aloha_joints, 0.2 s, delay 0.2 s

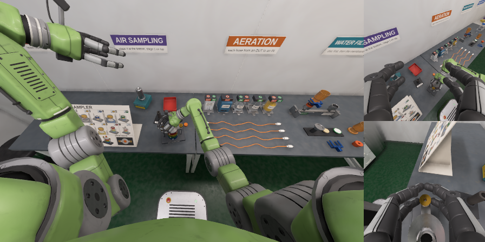R joints -18 9 45 42 85 -108 43, 508 145 149, -16 76 -63, 98 21 0, 0, tips 18 -7 146, 18 6 146, -18 20 147, -18 -17 147. L joints 34 13 94 51 133 -159 136, 517 251 594, 62 -54 -57, -66 -75 0, 85, tips 18 50 147, 18 -50 147, -18 -50 147, -18 50 147. Torso joints 763. Base. Camera 106 4 799, 57 2 -82, 3 -100 0
[0.592, 0.235, 1.639, 0.886, 2.316, -2.779, 2.374, 0.67, 0.018, 0.050, 0.147, 0.018, -0.050, 0.147, -0.018, -0.050, 0.147, -0.018, 0.050, 0.147, -0.314, 0.151, 0.789, 0.736, 1.486, -1.892, 0.752, 0.00, 0.018, -0.007, 0.146, 0.018, 0.006, 0.146, -0.018, 0.020, 0.147, -0.018, -0.017, 0.147, 0.763, 0.000, 0.000, 0.000]

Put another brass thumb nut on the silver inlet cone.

[0.591, 0.235, 1.638, 0.886, 2.314, -2.779, 2.374, 0.67, 0.018, 0.050, 0.147, 0.018, -0.051, 0.146, -0.018, -0.051, 0.147, -0.018, 0.051, 0.147, -0.312, 0.163, 0.781, 0.725, 1.490, -1.898, 0.744, 0.05, 0.018, -0.016, 0.146, 0.018, 0.015, 0.146, -0.018, 0.021, 0.146, -0.018, -0.019, 0.146, 0.763, 0.000, 0.000, 0.000]
